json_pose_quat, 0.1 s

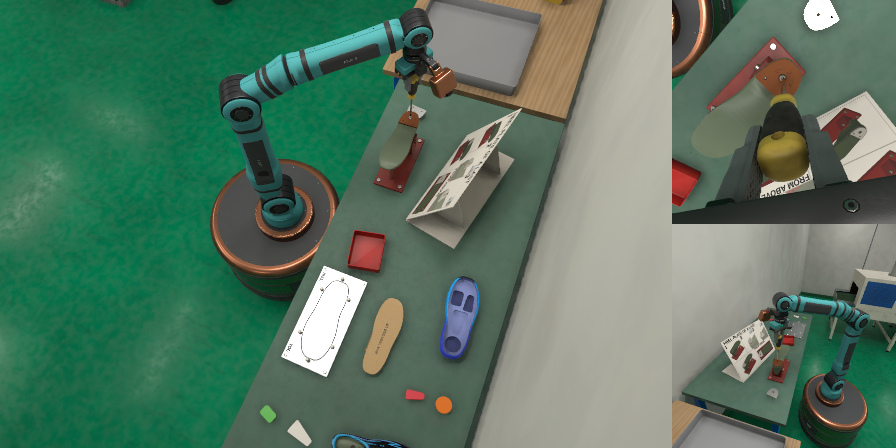R 538 253 327, 1 0 -100, 59 80 1, 31. Base. Camera 750 -811 1588, -21 38 -90, 95 31 -9
{"arm": {"position": [0.538, 0.253, 0.327], "rotation": [0.007, 0.313, 0.950, 0.002], "gripper": 0.031}, "base": [0.000, 0.000, 0.000]}

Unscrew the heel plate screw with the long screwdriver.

{"arm": {"position": [0.537, 0.253, 0.327], "rotation": [0.009, 0.566, 0.824, -0.004], "gripper": 0.022}}
